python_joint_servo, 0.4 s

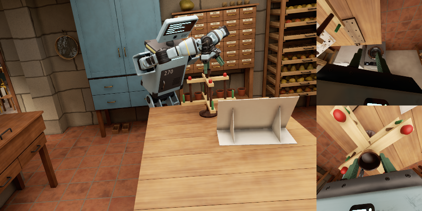R joints 129 9 -85 63 101 -104 -156, 563 -43 1135, 0 0 -100, 53 -85 0, 61. L joints 150 39 -108 122 -95 93 108, 479 209 1126, 49 29 -82, -50 87 1, 40. Torso joints 437. Base. Camera 1782 -1245 1567, -79 49 -36, 56 82 -11
right.servo_j([2.246, 0.157, -1.476, 1.105, 1.755, -1.812, -2.714])
right.gripper.move(0.061)
left.servo_j([2.615, 0.680, -1.880, 2.131, -1.665, 1.617, 1.887])
left.gripper.move(0.040)
torso.move(0.437)
base.move(0.000, 0.000, 0.000)

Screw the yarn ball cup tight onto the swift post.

right.servo_j([2.245, 0.156, -1.482, 1.103, 1.758, -1.808, -2.634])
right.gripper.move(0.051)
left.servo_j([2.610, 0.680, -1.882, 2.131, -1.668, 1.614, 1.889])
torso.move(0.438)
